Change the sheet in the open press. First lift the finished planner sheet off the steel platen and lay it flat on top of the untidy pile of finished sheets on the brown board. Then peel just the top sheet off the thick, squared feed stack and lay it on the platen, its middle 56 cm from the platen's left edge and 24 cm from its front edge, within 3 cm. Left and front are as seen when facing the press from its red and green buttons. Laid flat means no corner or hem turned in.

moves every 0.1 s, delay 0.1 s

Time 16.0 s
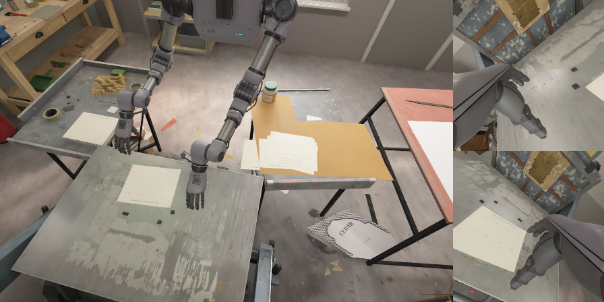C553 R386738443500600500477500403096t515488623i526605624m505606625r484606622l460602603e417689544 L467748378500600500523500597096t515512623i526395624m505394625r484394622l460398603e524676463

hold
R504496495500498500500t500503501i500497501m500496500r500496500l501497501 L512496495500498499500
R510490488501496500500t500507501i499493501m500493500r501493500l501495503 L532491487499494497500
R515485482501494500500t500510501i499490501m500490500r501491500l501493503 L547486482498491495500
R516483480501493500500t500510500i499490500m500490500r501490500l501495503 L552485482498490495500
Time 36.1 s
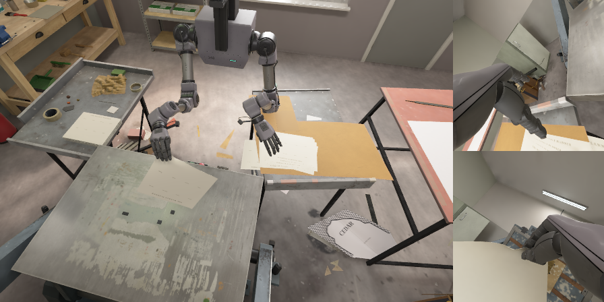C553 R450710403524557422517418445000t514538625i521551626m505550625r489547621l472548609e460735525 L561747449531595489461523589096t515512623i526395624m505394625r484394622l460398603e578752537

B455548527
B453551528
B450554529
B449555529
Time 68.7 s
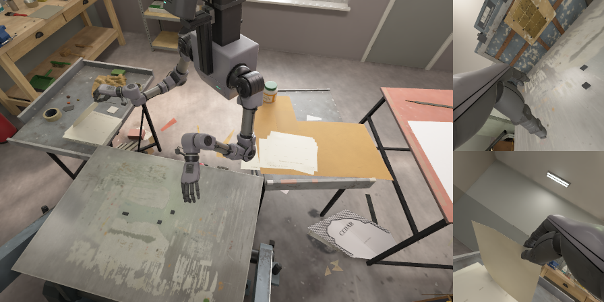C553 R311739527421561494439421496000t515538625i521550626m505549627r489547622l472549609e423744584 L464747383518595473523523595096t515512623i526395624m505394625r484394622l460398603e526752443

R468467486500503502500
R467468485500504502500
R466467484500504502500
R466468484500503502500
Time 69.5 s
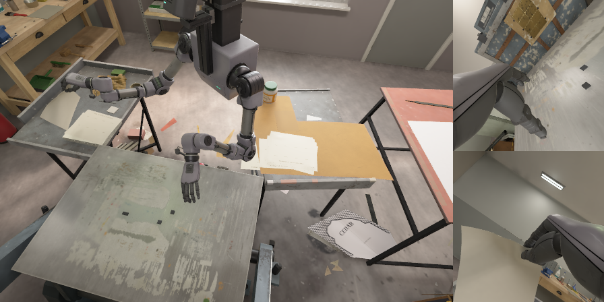C553 R284712515418558502442418502000t515538625i521550626m505549627r489547622l472549609e400737554 L464747383518594473523523595096t515512623i526395624m505394625r484394622l460398603e526752443

R493493497
hold
hold
hold
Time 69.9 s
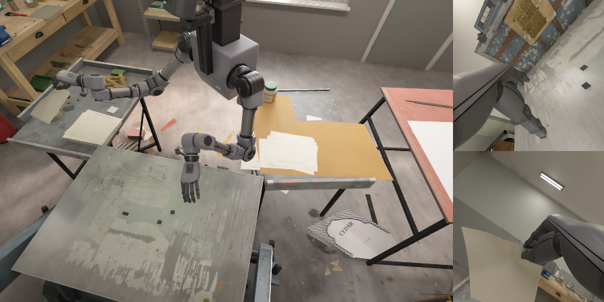C553 R279707513418558503442418502000t515538625i521550626m505549627r489547622l472549609e396733548 L464747383518595473523523595096t515512623i526395624m505394625r484394622l460398603e526752443

hold
R500500500
hold
hold
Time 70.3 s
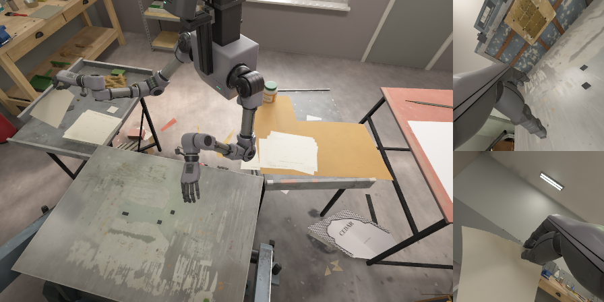C553 R279707513418558503442418502000t515538625i521550626m505549627r489547622l472549609e396733548 L464747383518595473523523595096t515512623i526395624m505394625r484394622l460398603e526752443

hold
hold
hold
hold
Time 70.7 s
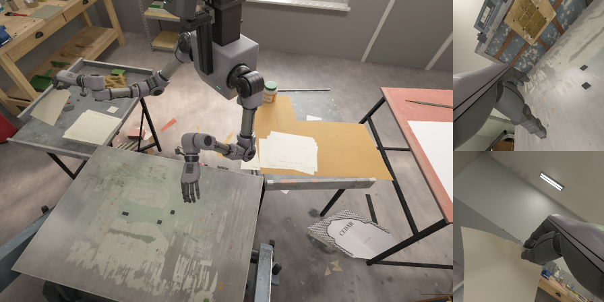C553 R279707513418558503442418502000t515538625i521550626m505549627r489547622l472549609e396733548 L464747383518595473523523595096t515512623i526395624m505394625r484394622l460398603e526752443

hold
hold
hold
hold
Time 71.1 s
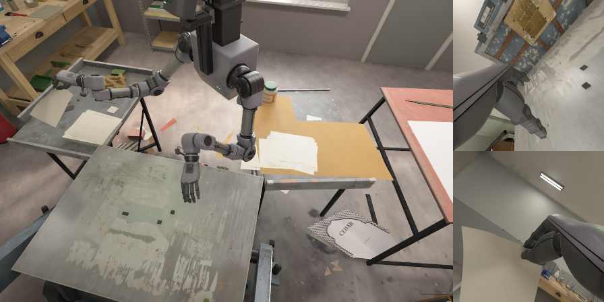C553 R279707513418558503442418502000t515538625i521550626m505549627r489547622l472549609e396733548 L464747383518595473523523595096t515512623i526395624m505394625r484394622l460398603e526752443

hold
hold
B500501500
B499505501
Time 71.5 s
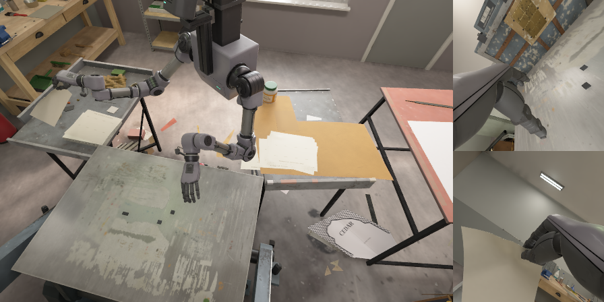C553 R279707513418558503442418502000t515538625i521550626m505549627r489547622l472549609e396733548 L464747383518595473523523595096t515512623i526395624m505394625r484394622l460398603e526752443

B497513504
B495522506
R502501498500501500500 B494531509
B492540511
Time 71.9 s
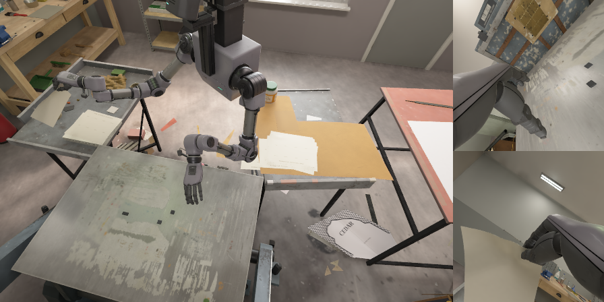C553 R282706508418558502442418502000t515538625i521550626m505549627r489547622l472549609e399733544 L469747380518595473522523595096t515512623i526395624m505394625r484394622l460398603e531752440

B491547513
B489553514
B488558515
B486564517
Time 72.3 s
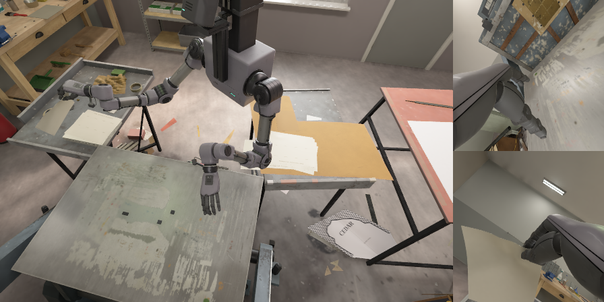C553 R298707489418558500442418500000t515538625i521550626m505549627r489547622l472549609e413733529 L489747367519595473519523595096t515512623i526395624m505394625r484394622l460398603e548752430

R501501500 B486568519
B485571520
B485573520
B484573520
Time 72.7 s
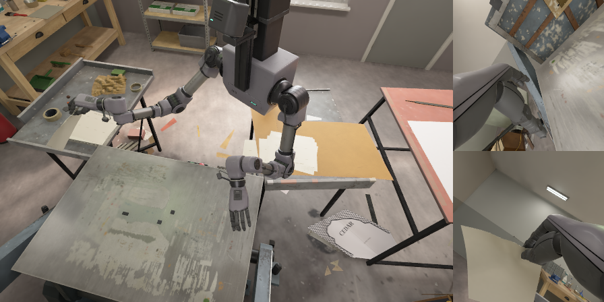C553 R322707461418558496442418497000t515538625i521550626m505549627r489547622l472549609e435733508 L519747350521594475514523596096t515512623i526395624m505394625r484394622l460398603e575752416

B485572519
B485570519
B486567518
B487563517
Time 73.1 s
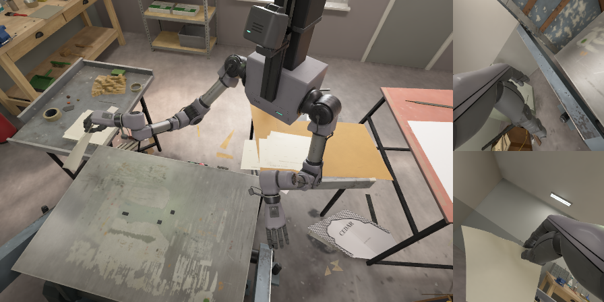C553 R353707430419558491443418494000t515538625i521550626m505549627r489547622l472549609e467733481 L557747332522595476508523597096t515512623i526395624m505394625r484394622l460398603e613752399

B488557515
B489551514
B491545513
B493537510
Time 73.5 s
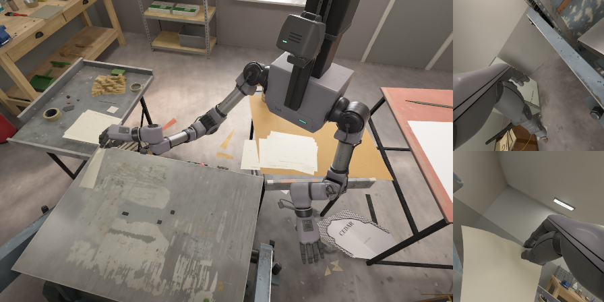C553 R374707412419557488443418492000t515538625i521550626m505549627r489547622l472549609e482733470 L581747322523595477504523597096t515512623i526395624m505394625r484394622l460398603e630752392

B494528508
B496520505
B498510503
hold
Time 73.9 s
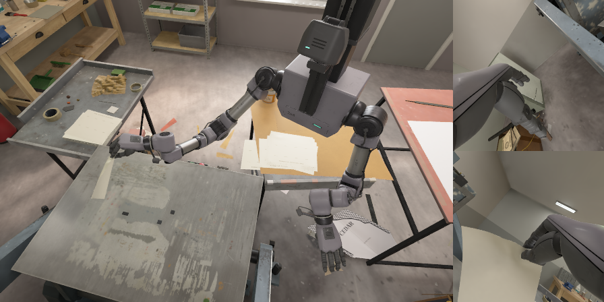C553 R388707401420558486443418490000t515538625i521550626m505549627r489547622l472549609e494733461 L597747315524595477502523597096t515512623i526395624m505394625r484394622l460398603e644752387

hold
hold
hold
hold
